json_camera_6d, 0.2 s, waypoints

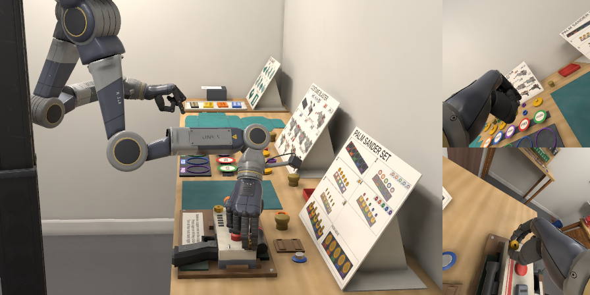R 69 214 1281, -1 96 27, -20 26 -94, 20, tips 15 29 124, 24 64 126, 6 65 125, -10 41 66, -22 39 60. L -132 -122 1880, 64 73 25, -77 62 14, 0, tips 21 -44 80, 17 -48 124, 6 -44 74, -10 -40 66, -22 -39 59. Base. Camera 614, 1 -96 -27
{"right": {"position": [0.069, 0.214, 1.281], "rotation": [0.980, 0.061, -0.189, -0.199, 0.263, -0.944], "gripper": 0.020, "thumb": [0.015, 0.029, 0.124], "index": [0.024, 0.064, 0.126], "middle": [0.006, 0.065, 0.125], "ring": [-0.010, 0.041, 0.066], "little": [-0.022, 0.039, 0.060]}, "left": {"position": [-0.132, -0.122, 1.880], "rotation": [0.052, 0.276, -0.960, -0.771, 0.622, 0.138], "gripper": 0.000, "thumb": [0.021, -0.044, 0.080], "index": [0.017, -0.048, 0.124], "middle": [0.006, -0.044, 0.074], "ring": [-0.010, -0.040, 0.066], "little": [-0.022, -0.039, 0.059]}, "base": [0.000, 0.000, 0.000]}

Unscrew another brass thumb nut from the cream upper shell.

{"right": {"position": [0.069, 0.213, 1.281], "rotation": [0.980, 0.061, -0.189, -0.198, 0.263, -0.944], "gripper": 0.003, "thumb": [0.016, 0.041, 0.120], "index": [0.022, 0.056, 0.123], "middle": [0.006, 0.060, 0.123], "ring": [-0.010, 0.041, 0.063], "little": [-0.021, 0.039, 0.057]}, "left": {"position": [-0.132, -0.122, 1.880], "rotation": [0.052, 0.276, -0.960, -0.771, 0.622, 0.137], "gripper": 0.000, "thumb": [0.021, -0.044, 0.081], "index": [0.017, -0.048, 0.125], "middle": [0.006, -0.044, 0.075], "ring": [-0.010, -0.040, 0.066], "little": [-0.022, -0.039, 0.060]}, "base": [0.000, 0.000, 0.000]}
